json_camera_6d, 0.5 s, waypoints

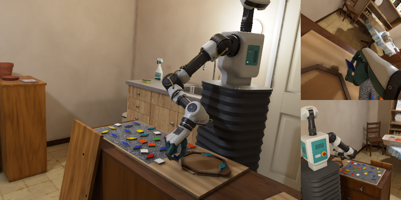R 104 250 1005, -8 97 21, -80 6 -59, 10, tips 18 29 107, 18 63 108, 6 43 67, -10 40 59, -21 40 54. Base. Camera 496, 7 -97 -21
{"arm": {"position": [0.104, 0.250, 1.005], "rotation": [0.590, 0.213, -0.779, -0.804, 0.064, -0.591], "gripper": 0.010, "thumb": [0.018, 0.029, 0.107], "index": [0.018, 0.063, 0.108], "middle": [0.006, 0.043, 0.067], "ring": [-0.010, 0.040, 0.059], "little": [-0.021, 0.040, 0.054]}, "base": [0.000, 0.000, 0.000]}

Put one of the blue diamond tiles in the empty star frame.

{"arm": {"position": [0.157, 0.262, 1.025], "rotation": [0.659, 0.203, -0.724, -0.749, 0.087, -0.657], "gripper": 0.000, "thumb": [0.018, 0.033, 0.104], "index": [0.019, 0.056, 0.105], "middle": [0.006, 0.044, 0.063], "ring": [-0.011, 0.042, 0.057], "little": [-0.021, 0.041, 0.051]}, "base": [0.000, 0.000, 0.000]}
